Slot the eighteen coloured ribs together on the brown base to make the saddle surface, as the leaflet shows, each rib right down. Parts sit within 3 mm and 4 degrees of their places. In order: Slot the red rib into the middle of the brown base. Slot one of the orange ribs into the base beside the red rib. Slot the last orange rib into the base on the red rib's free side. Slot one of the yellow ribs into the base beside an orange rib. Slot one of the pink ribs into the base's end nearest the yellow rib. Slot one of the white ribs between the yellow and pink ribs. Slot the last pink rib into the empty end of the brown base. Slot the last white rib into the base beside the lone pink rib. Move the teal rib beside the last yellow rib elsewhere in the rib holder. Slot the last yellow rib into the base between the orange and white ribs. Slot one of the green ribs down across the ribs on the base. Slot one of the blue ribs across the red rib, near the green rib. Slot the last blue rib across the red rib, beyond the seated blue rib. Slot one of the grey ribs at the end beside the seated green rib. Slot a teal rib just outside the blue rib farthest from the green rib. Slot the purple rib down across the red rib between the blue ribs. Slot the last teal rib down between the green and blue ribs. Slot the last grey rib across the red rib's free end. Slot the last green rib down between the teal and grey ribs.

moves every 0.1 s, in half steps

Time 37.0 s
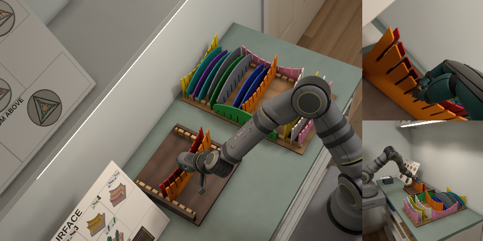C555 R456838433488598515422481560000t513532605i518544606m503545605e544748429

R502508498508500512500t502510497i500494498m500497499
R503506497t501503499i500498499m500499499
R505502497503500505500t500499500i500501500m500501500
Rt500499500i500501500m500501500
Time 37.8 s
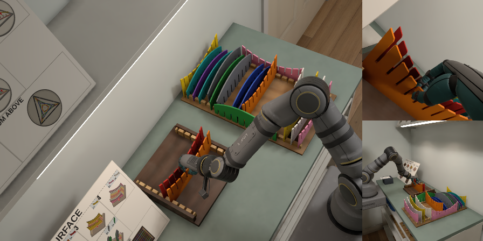C555 R457839432482597518424475559008t513529605i518548606m503550606e543749430

Ri500504500
hold
Re504506509
Re508522526
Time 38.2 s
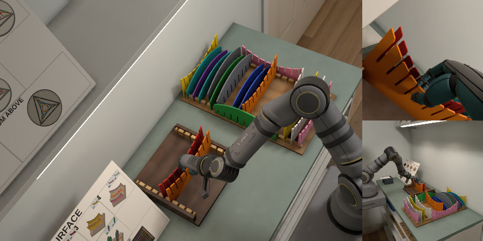C555 R457839432482597518424475559013t513527605i518552606m503552606e544749430

Re517538545
Ri500500499m500500499e520552556
Re522562556
Re523566554
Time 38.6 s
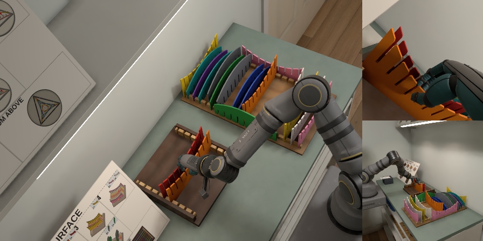C555 R457839432482597518424475559013t513527605i518552605m503552605e547757438

hold
Re510528521
hold
hold
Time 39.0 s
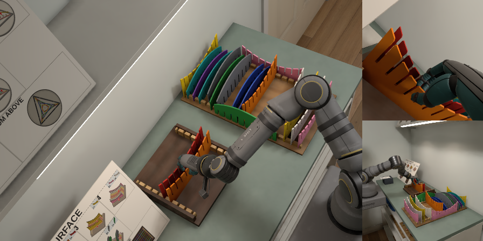C555 R457839432482597518424475559013t513527605i518552605m503552605e548764443

hold
R500480500
R500458502
R502428502
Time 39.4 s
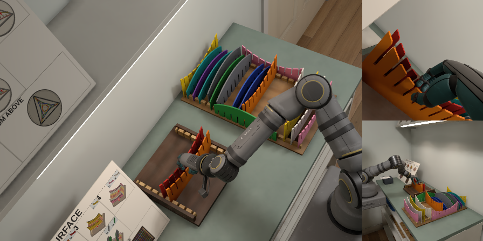C555 R457836432482597518424475559013t513527605i518552605m503552605e549762443

R507410508
R520408523502498502500e555454492
R538424543
R559452568503498505500
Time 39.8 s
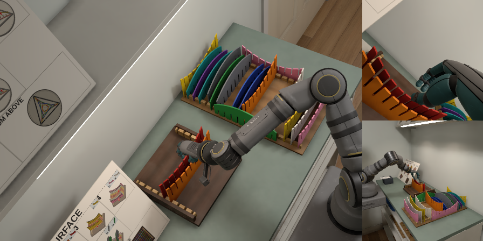C555 R460821436481596519424474559013t513527605i518552605m503552605e558754441

R574476584503498507500
R583492596505496507500
R588500601505496507500e616504503
R590502604505496507500
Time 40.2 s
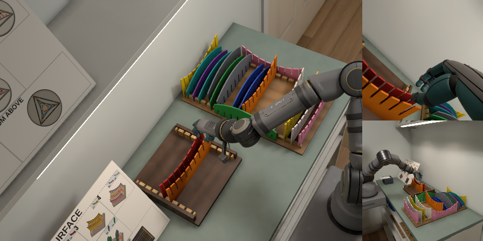C555 R473818452477595521424469557013t513527605i518552605m503552605e577752442

R591502606503496507500
R591500606503496507500
R591500606504496509500
R591500606504496509500
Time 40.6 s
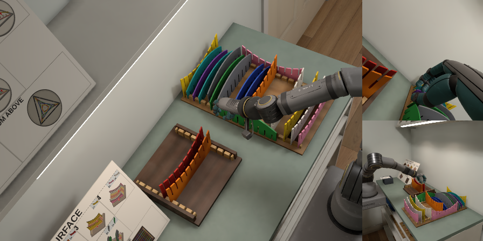C555 R489818470472593522424464554013t513527605i518552605m503552605e596754440

R591500606504498509500
R591502606505498507500
R590502604505498507500
R586504601505496507500
